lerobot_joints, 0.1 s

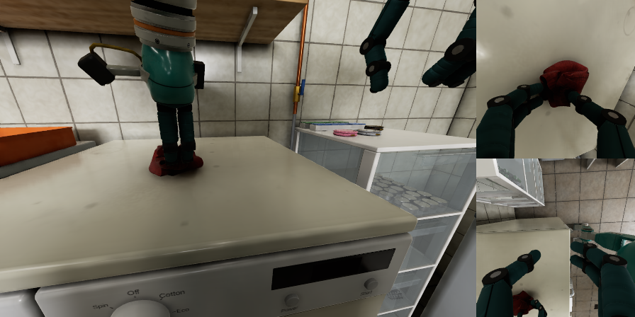R joints 114 92 -61 133 116 -96 -109, 351 -239 154, 0 0 -100, -100 1 0, 45, tips 0 -32 146, 12 31 147, -12 30 146. L joints 128 45 -92 120 -104 85 120, 472 44 55, 44 13 -89, 85 25 46, 38, tips 0 28 145, 12 -27 147, -12 -27 146. Torso joints 398. Base. Head -10 18. Camera 190 -16 119, 94 -16 -31, -17 -99 0
{"right_j1.pos": 113.9, "right_j2.pos": 91.6, "right_j3.pos": -61.2, "right_j4.pos": 133.1, "right_j5.pos": 116.3, "right_j6.pos": -96.1, "right_j7.pos": -108.8, "right_grip.pos": 36, "right_thumb_x.pos": 0.0, "right_thumb_y.pos": -31.8, "right_thumb_z.pos": 145.5, "right_index_x.pos": 11.5, "right_index_y.pos": 30.6, "right_index_z.pos": 146.7, "right_middle_x.pos": -11.5, "right_middle_y.pos": 30.1, "right_middle_z.pos": 146.2, "left_j1.pos": 127.5, "left_j2.pos": 45.4, "left_j3.pos": -92.1, "left_j4.pos": 120.1, "left_j5.pos": -104.2, "left_j6.pos": 85.1, "left_j7.pos": 120.2, "left_grip.pos": 30, "left_thumb_x.pos": 0.0, "left_thumb_y.pos": 28.3, "left_thumb_z.pos": 145.4, "left_index_x.pos": 11.5, "left_index_y.pos": -27.1, "left_index_z.pos": 146.7, "left_middle_x.pos": -11.5, "left_middle_y.pos": -27.1, "left_middle_z.pos": 146.5, "t1.pos": 398.4, "forward.pos": 0.0, "left.pos": 0.0, "turn_left.pos": 0.0, "pan.pos": -9.9, "tilt.pos": 17.9}

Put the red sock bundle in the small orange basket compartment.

{"right_j1.pos": 113.9, "right_j2.pos": 91.6, "right_j3.pos": -61.2, "right_j4.pos": 133.1, "right_j5.pos": 116.3, "right_j6.pos": -96.1, "right_j7.pos": -108.8, "right_grip.pos": 36, "right_thumb_x.pos": 0.0, "right_thumb_y.pos": -32.3, "right_thumb_z.pos": 145.5, "right_index_x.pos": 11.5, "right_index_y.pos": 30.1, "right_index_z.pos": 146.7, "right_middle_x.pos": -11.5, "right_middle_y.pos": 30.2, "right_middle_z.pos": 146.1, "left_j1.pos": 127.6, "left_j2.pos": 47.4, "left_j3.pos": -89.9, "left_j4.pos": 120.7, "left_j5.pos": -100.6, "left_j6.pos": 83.8, "left_j7.pos": 116.1, "left_grip.pos": 30, "left_thumb_x.pos": 0.0, "left_thumb_y.pos": 28.6, "left_thumb_z.pos": 145.3, "left_index_x.pos": 11.5, "left_index_y.pos": -27.4, "left_index_z.pos": 146.5, "left_middle_x.pos": -11.5, "left_middle_y.pos": -27.3, "left_middle_z.pos": 146.5, "t1.pos": 398.4, "forward.pos": 0.0, "left.pos": 0.0, "turn_left.pos": 0.0, "pan.pos": -9.9, "tilt.pos": 17.9}
